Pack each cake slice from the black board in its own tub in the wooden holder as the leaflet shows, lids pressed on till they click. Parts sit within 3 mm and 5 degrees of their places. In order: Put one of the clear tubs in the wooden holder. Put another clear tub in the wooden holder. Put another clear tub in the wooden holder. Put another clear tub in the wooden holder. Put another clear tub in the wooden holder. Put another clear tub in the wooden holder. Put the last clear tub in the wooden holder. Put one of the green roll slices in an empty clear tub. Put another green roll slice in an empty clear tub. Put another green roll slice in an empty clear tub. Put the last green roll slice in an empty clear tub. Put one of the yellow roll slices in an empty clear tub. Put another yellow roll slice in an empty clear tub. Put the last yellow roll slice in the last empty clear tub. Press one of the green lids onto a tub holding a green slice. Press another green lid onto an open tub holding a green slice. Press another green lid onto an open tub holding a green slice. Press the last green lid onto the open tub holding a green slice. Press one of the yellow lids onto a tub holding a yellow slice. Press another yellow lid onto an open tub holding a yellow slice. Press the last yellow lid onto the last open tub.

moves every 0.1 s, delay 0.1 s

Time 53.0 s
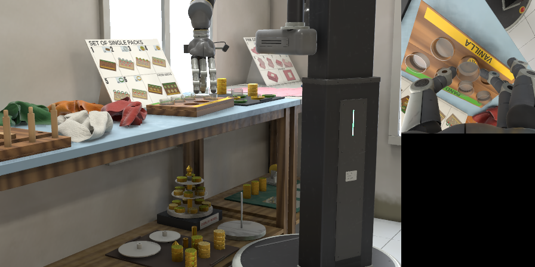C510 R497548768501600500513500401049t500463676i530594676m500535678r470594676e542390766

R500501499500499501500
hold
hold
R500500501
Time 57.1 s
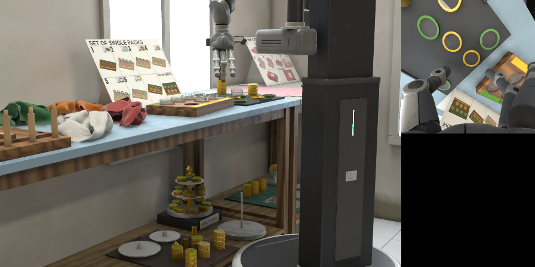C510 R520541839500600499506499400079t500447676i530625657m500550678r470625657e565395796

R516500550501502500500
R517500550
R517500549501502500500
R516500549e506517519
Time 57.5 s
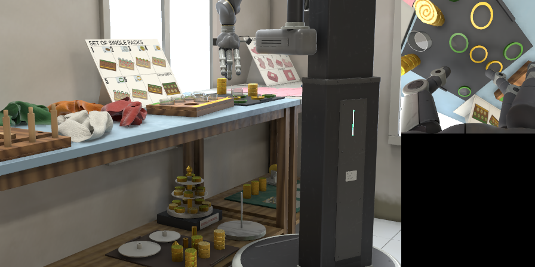C510 R528541861500600499503499400079t500447676i530625657m500550678r470625657e570402806

R516500550501502500500e505519519
R516501549e506521520
R516503547501502500500e506523521
R513508540e505523519
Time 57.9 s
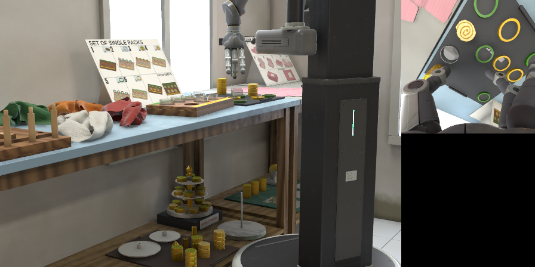C510 R535542883501600499500499400079t500447676i530625657m500550678r470625657e572412815

R510512530e503521516
R506513518e503516512
R502511508501501501500e503510507
R500506502e502504503
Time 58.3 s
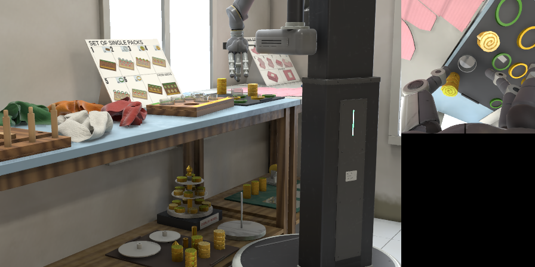C510 R538547892500600500500500400079t500447676i530625657m500550678r470625657e574420821

hold
hold
hold
hold
hold
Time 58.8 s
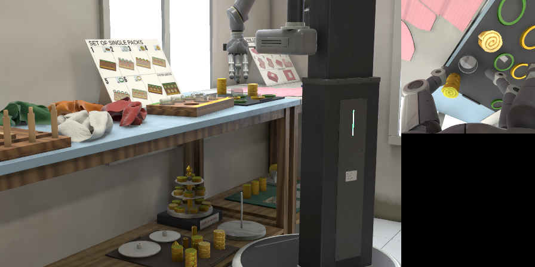C510 R538548892500600500499500400079t500447676i530625657m500550678r470625657e574420821

hold
R500508499t500505500m500495500
R500516499
R500520500t500505500m500495500
R500519500t500505500m500495500
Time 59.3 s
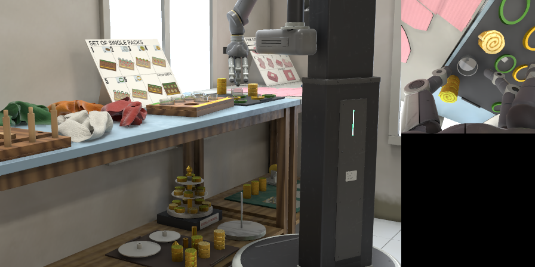C510 R538554892500600500499500400071t500451676i530625657m500546678r470625657e574423823

R500515499t500505500m500495500
R500510500t500505500m500495500
R500506500t500505500m500495500
R500503500t500505500m500495500
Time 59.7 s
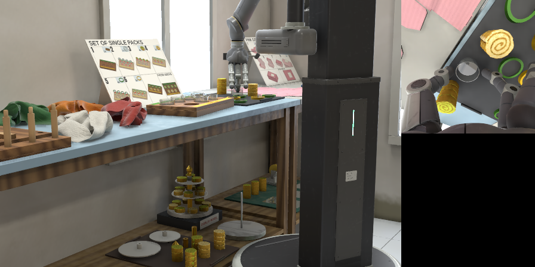C510 R538559892500600500499500400060t500456676i530625657m500541678r470625657e573426825

Rt500505500m500495500
Rt500505500m500495500
Rt500505500m500495500
R500499500t500501500m500499500
R500495500t500504499i500498502m500494499r500498502
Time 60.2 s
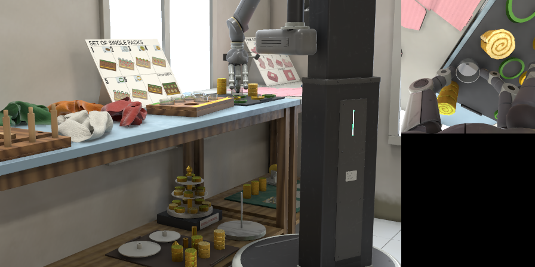C510 R538559892500600500499500400051t500461676i530625657m500536678r470625657e573426825

R500488499t500507498i500493506m500488497r500493506
R498480494t500510498i500493506m500484496r500493506
R496474487i500492506r500492506
R491475474500499500500t500510498i500492506m500484496r500492506
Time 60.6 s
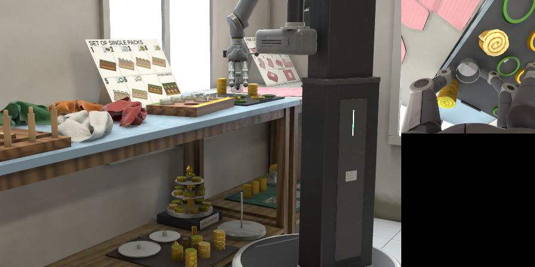C510 R537552890500600501499501400049t500462676i530619662m500535678r470619662e574420821

R486480462i500492506r500492506
R484487454499499499500i500492505r500492505
R483493451499498499500i500492505r500492505
R482497451499498500500i500492505r500492505
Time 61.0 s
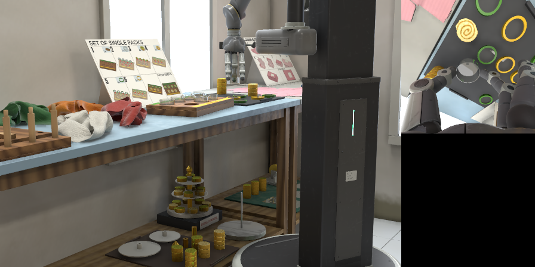C510 R531545873500600501501501400049t500462676i530609669m500535678r470609669e571407811

R482499451i500492505r500492505
R483500451499499500500i500492504r500492504
R483500451499498500500
R483500451i500495502r500495502
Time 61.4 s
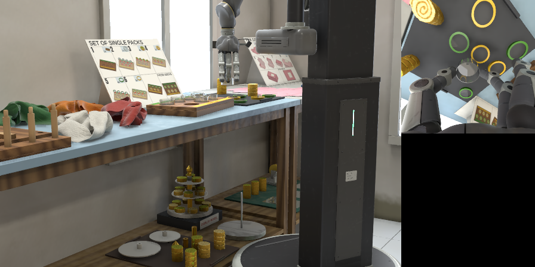C510 R523544851500600500503500400049t500462676i530599674m500535678r470599674e567399802

R483500451500498500500
R483500451
R482499451499499500500e484490477
R483499451499498499500e484491477
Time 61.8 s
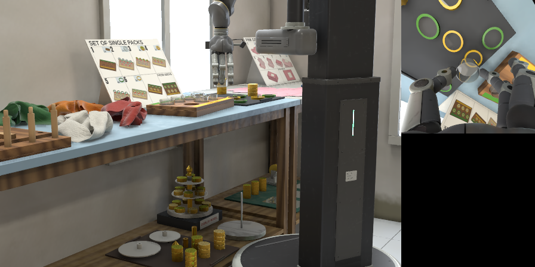C510 R516544828500600501506501400049t500462676i530596676m500535678r470596676e560394792

R483500451e486492479
R483500451499499500500e486493479
R483500451499498500500e486494479
R483500451
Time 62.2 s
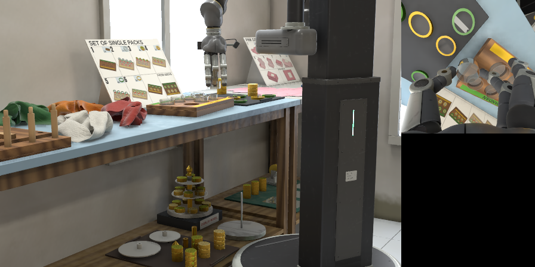C510 R508544806500600500508500400049t500462676i530596676m500535678r470596676e554391782

R483500451
R483500451499498500500
R483500451
R483500451500499500500
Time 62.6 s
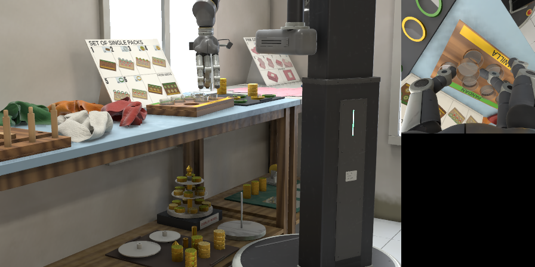C510 R500544784501600500510500401049t500462676i530596676m500535678r470596676e547389772

R483500451500498500500
R483500451
R484500454499499501500
R486502460499499501500
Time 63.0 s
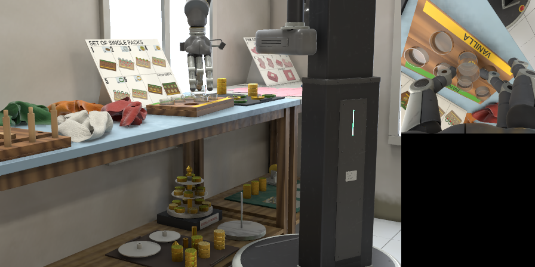C510 R493544762501600500512500401049t500462676i530596676m500535678r470596676e541390762

R489505468
R493507480500499500500
R497508490
R499505497
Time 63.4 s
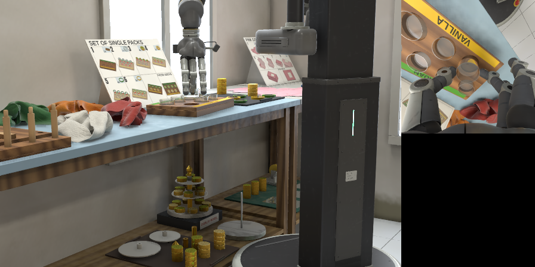C510 R488547750500600501513500401049t500462676i530596676m500535678r470596676e536392757

R499502500
R500500500
hold
hold
hold
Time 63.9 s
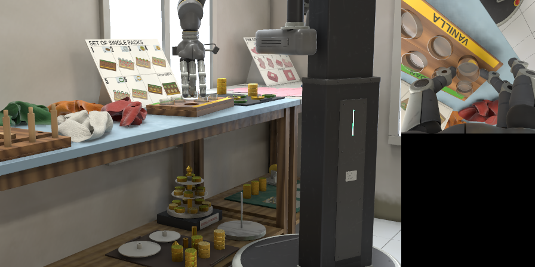C510 R488548750500600500513500401049t500462676i530596676m500535678r470596676e536392757

hold
R500505500
R501511500
R501513500
R500512500
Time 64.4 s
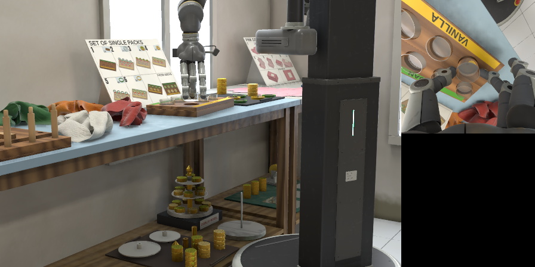C510 R488551750500600500513500401049t500462676i530596676m500535678r470596676e533394757

R500510500
R500507500
hold
hold
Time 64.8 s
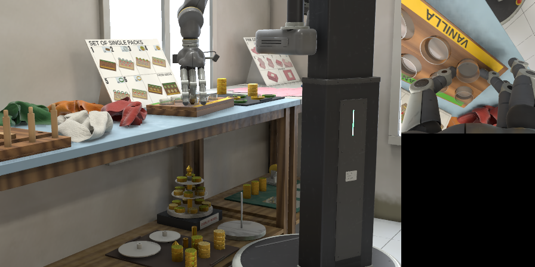C510 R488555750500600500513500401049t500462676i530596676m500535678r470596676e530396757

hold
R500501500t500505499m500492499
Rt500501500m500499500
Rt500498500m500501500
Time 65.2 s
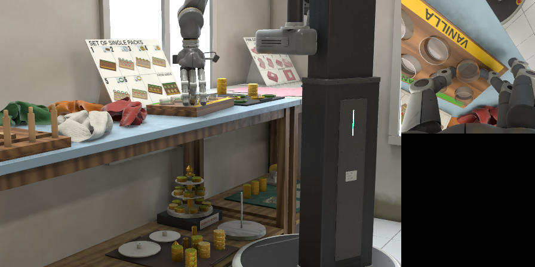C510 R488555750500600500513500401051t500462676i530596676m500536678r470596676e530397757

Rt500497500m500503500
R500499500t500496500m500503500
R500496500t500492500i500508496m500508500r500508496
R501492500t500488500i500518490m500513500r500518490
R501488500i500520488r500520488
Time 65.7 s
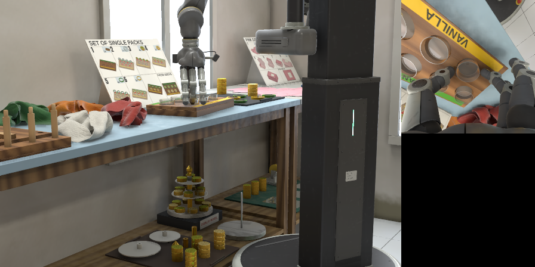C510 R488553750500600500513500401066t500454676i530604672m500544678r470604672e532395757

R500484501i500518488r500518488
R500481501i500512491r500512491
R500481500i500507494r500507494
R500484500i500503497r500503497e512491496
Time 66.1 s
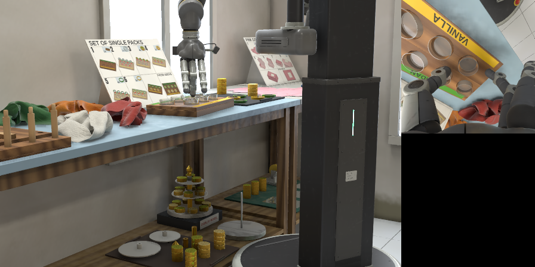C510 R488545750500600500513500401079t500448676i530622659m500550678r470622659e538391757

R500488500i500503497r500503497
R500491500
hold
Ri500505496r500505496
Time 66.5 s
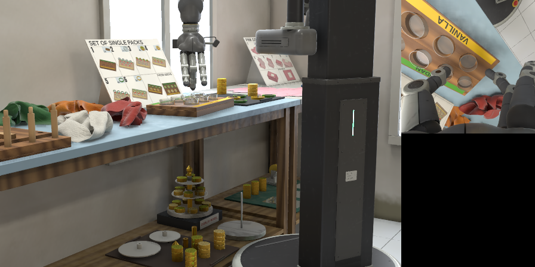C510 R488541750500600500513500401079t500448676i530622660m500550678r470621660e541389756

hold
Ri500502498r500503497
Rt500499500
Rt500493502m500506502
Rt500480504m500519503
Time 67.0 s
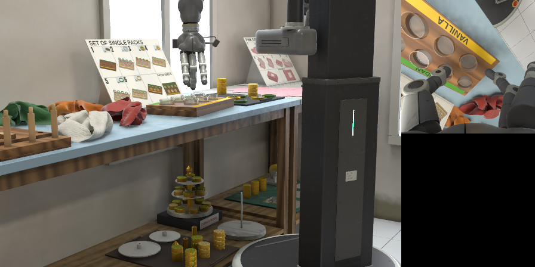C510 R488542750500600500513500401079t500447676i530624657m500551678r470625656e541389756

Rt500472503m500527502
Rt500470499m500528499
Rm500523497
hold
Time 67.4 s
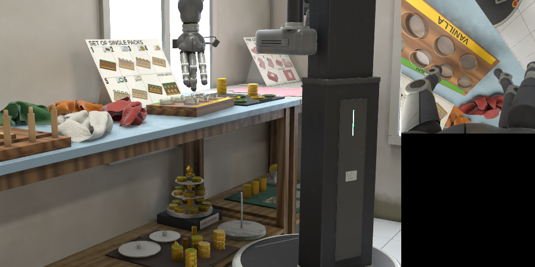C510 R488542750500600500513500401140t500418679i530624657m500581680r470625656e541389756

Rt500491497
Rt500494498
R500499500t500501499m500496500
R500494502500502500500t500511500m500488500
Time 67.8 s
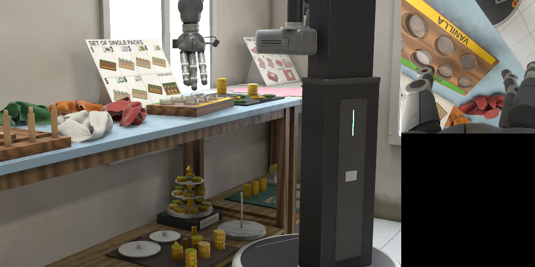C510 R488542750500600500513500401152t500408676i530624657m500591678r470625656e541389756

R501489505500505500500t500511500
R503488512500512500500t500510499m500490499
R505490520500520500500t500508499m500490499
R506494527500526500500t500507500m500489500
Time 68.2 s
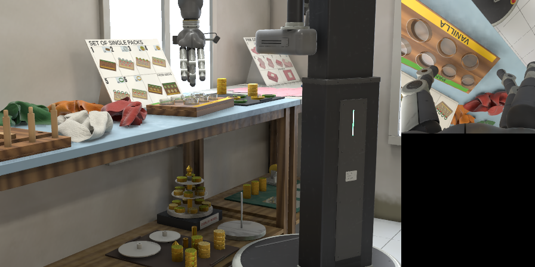C510 R489537754500600500499500400131t500421676i530624657m500576678r470625656e546386756

R507497531500531500500t500506500m500488500
R507499533500533500500t500507500m500488500
R507500533500533500500t500507500m500488500
R507500533500533500500t500508499m500488500
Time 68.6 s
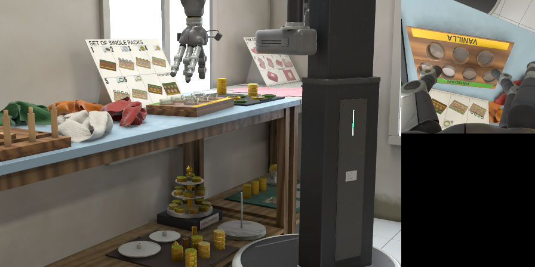C510 R492536768500600500453500412109t500429676i530624657m500561678r470625656e548385759

R507500534500533500500t500508499m500488500
R507500534500532500500t500509499m500488496
R507500533500532500500t500509500m500489492
R508500533500533500500t500510500m500494495
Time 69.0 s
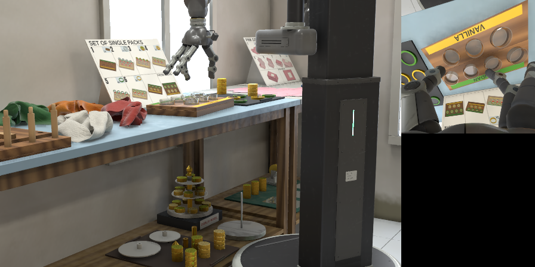C510 R495536783500600500415500447084t500438676i530624657m500546676r470625656e548386762

R508500533500533499500t500510500m500497495
R507499533500533499500t500510500m500499498e495503503
R507499533501532500500t500512493
R507500533501532500500t500502500i500499500m500497499r500499501
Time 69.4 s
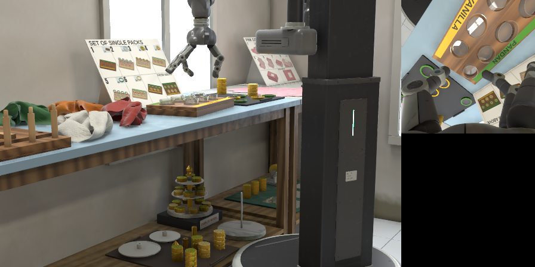C510 R498536798500600499400500496068t500449676i530624657m500541670r470625656e546387765

R507500534500533500500t500504501i500495504m500493499r500495505
R507500534500533500500t500503495i500501499m500501500r500499500
R508500533501532500500t500505498i500501500m500498500r500499501
R507500532501532500500t500507498i500496504m500494499r500496504
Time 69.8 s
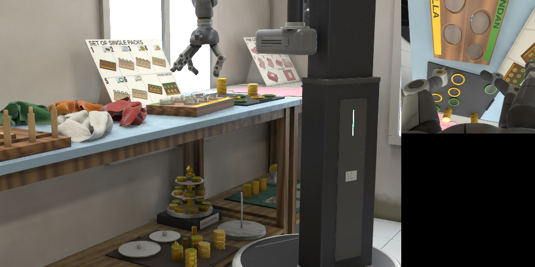C510 R502536813500600499411500546059t500456672i530623658m500538669r470622659e544390768

R507500533500533500500t500500497i500501499m500503500r500502498
R507500534500532500500r500502498
R507500533501532500500t500498497m500506501
R507500533501533500500e488511506
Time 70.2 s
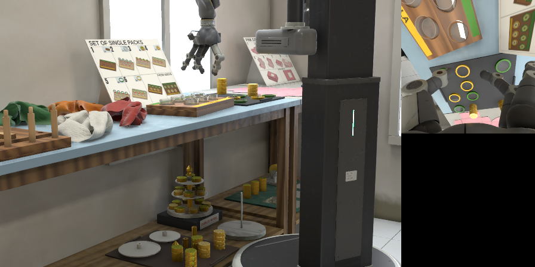C510 R505536828500600499446501584058t500458669i530624658m500540669r470624658e540394773

R507500533500533500500e488512507
R507500533500532500500e489512509
R508500533501532500500
R508500533501533500500
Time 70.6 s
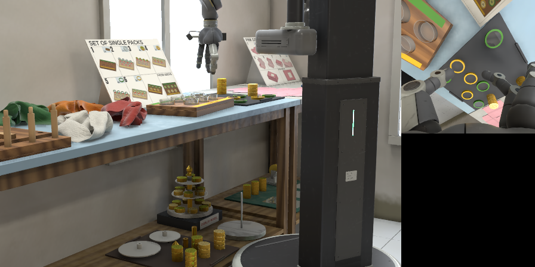C510 R508536843500600499495501600060t500457668i530625657m500541670r470624657e535400777

R507500533500533500500
R507500533500532501500
R507500534501532500500
R507500533501533500500
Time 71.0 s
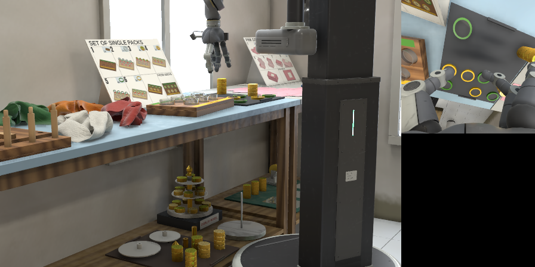C510 R511536858500600499545501589060t500457668i530625657m500541670r470624657e530408783

R507500533501533500500
R508500533501532500500
R507500533501532500500
R507500533500533500500
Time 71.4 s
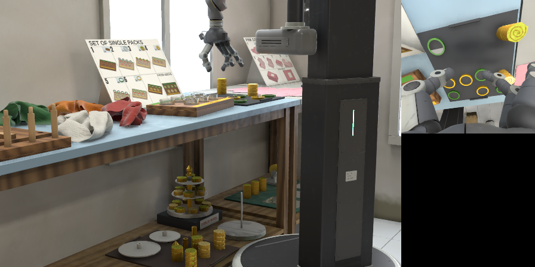C510 R514536872500600500583500555060t500457668i530625657m500541670r470624657e526418789

R507500534500533501500
R508500534501533501500
R507500533501532500500
R507501532501532500500
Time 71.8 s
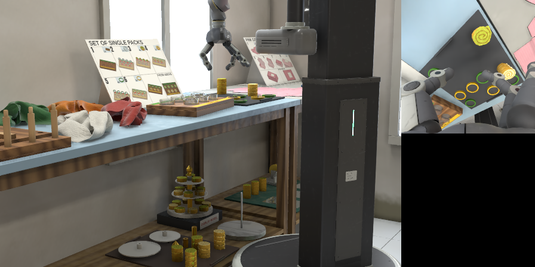C510 R518536887500600500600500506060t500457668i530625657m500541670r470624657e525429798

R507504532501532500500
R506507528501527500500e503529519
R505511523501522501500e504526517
R503513514501514501500
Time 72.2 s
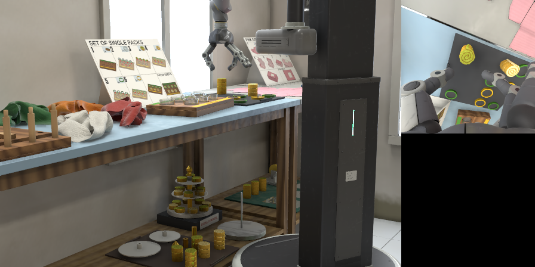C510 R520538901501600500592499462060t500457668i530625657m500541670r470624657e527442807

R502512507501506500500
R501507502500502500500
hold
hold
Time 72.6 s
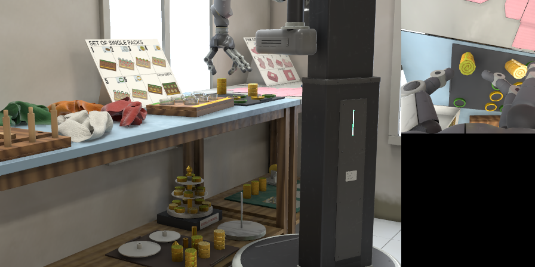C510 R521543903500600499588499452060t500457668i530625657m500541670r470624657e528446809

hold
hold
hold
hold
R500508501t500504494m500495492
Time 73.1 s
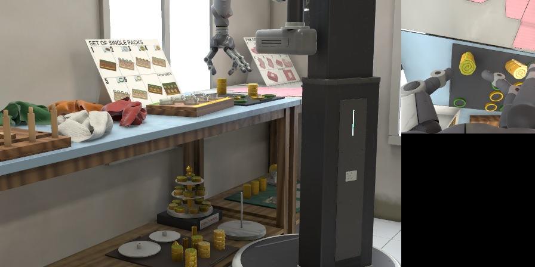C510 R521542903500600500588500453060t500457668i530625657m500541670r470624657e528445809

R501515501t500505492
R501517501m500496493
R500513500t500502496m500496497
R500507500t500501498m500496498
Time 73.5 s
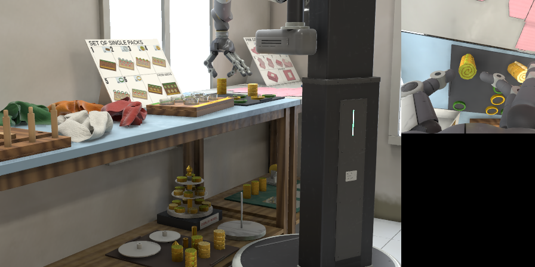C510 R521548904500600499588500453050t500462661i530625657m500535662r470624657e528448810

R501503500501500500500t500500498m500496499
Rt500501499m500495499
Rt500503500m500495500
Rt500504501m500495500
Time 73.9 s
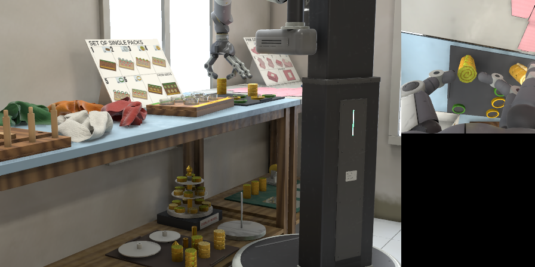C510 R521550904500600500588500453043t500464657i530625657m500530660r470624657e527449810

Rm500495500
Rt500504500m500495500
Rt500506500m500495500
Rt500502500m500499500
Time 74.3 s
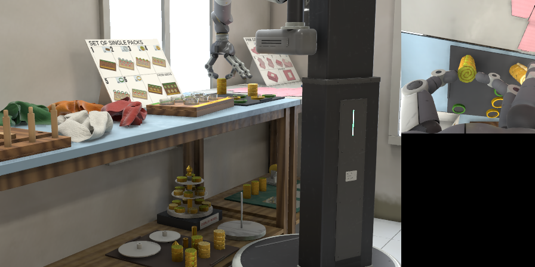C510 R521550904500600500588500453034t500467658i530625657m500525660r470624657e527449810

Rt500502499i500498502m500496498r500498502
Rt500502498i500493506m500495497r500493506
R500499500t500503498i500493506m500494497
R500495500i500492506r500492506
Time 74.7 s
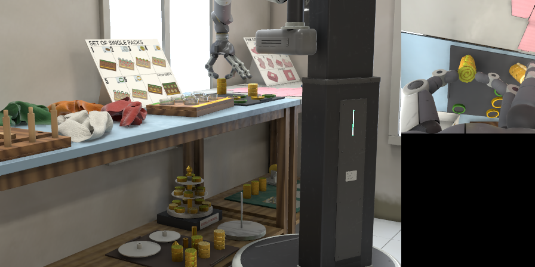C510 R521550904500600500588500453032t500468658i530621660m500524660r470621660e527449810

R499489498500499500500i500492506r500492506
R496484490500494500500i500492506m500495499r500492506
R493482479500488500500i500492505r500492505
R488487467500481500500
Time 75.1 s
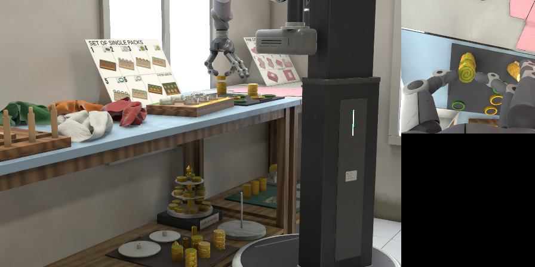C510 R520544901500600500591500459031t500469658i530612667m500523660r470611667e525442805

R484493457500475500500i500495503r500496502
R483498452499472499500
R483499451499472499500t500504499m500495498r500498501
R483500451499472499500e492474466
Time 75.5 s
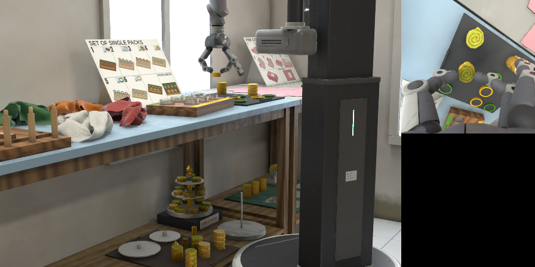C510 R513542881499600501600501496030t500469658i530606671m500522660r470606670e521427791

R483500450499472499500
R482500451499472499500
R482500451500472500500
R483500451500472500500
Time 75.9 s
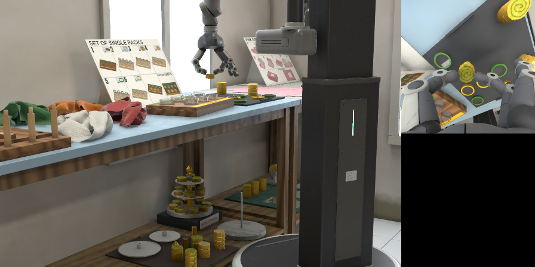C510 R505542859500600501592500540029t500470658i530605671m500522660r470605671e520416777

R483499451499471499500
R482500452499471499500
R482500452499472500500
R483500451499472500500
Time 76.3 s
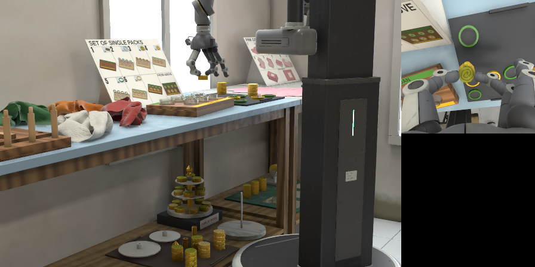C510 R497542837500600501565500576028t500470658i530605671m500522660r470605671e523406766

R483499451500472500500
R483500451499472499500
R483500451499473499500
R483500452499473500500
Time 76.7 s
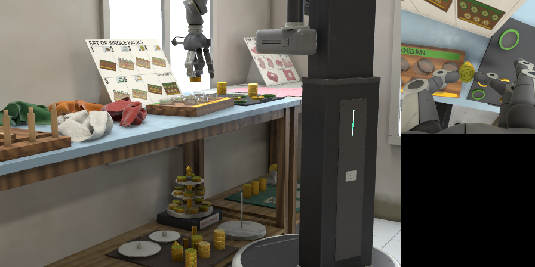C510 R490542815500600500526500597028t500470658i530605671m500522660r470605671e526400756

R482499451499472500500
R482500451499472500500
R482500451500472500500e503495480
R483500451500472500500e502496479
